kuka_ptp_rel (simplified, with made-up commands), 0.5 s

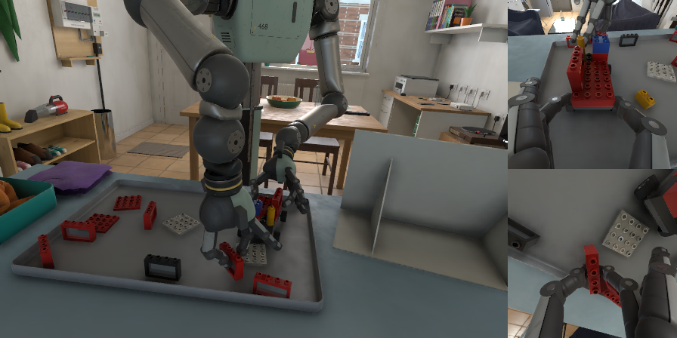R joints 78 43 -107 55 -62 14 14, 601 -413 50, 0 12 -99, -1 99 12, 0, tips 0 -9 144, 23 90 139, 0 5 146, -23 88 141. L joints 17 11 -76 89 16 -26 108, 451 -215 49, 60 -67 -44, -77 -64 -7, 58, tips 0 40 145, 23 -82 144, 0 -36 146, -23 -84 143. Torso joints 789. Base. Camera 984 -638 410, -76 52 -38, 54 84 6

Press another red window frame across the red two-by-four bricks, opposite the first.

R: PTP_REL {A1 4.68, A2 12.19, A3 9.28, A4 28.94, A5 -9.03, A6 -11.06, A7 29.43}
L: PTP_REL {A1 0.04, A2 0.02, A3 0.05, A4 0.05, A5 -0.09, A6 -0.06, A7 0.06}
L: GRIP(43.5)
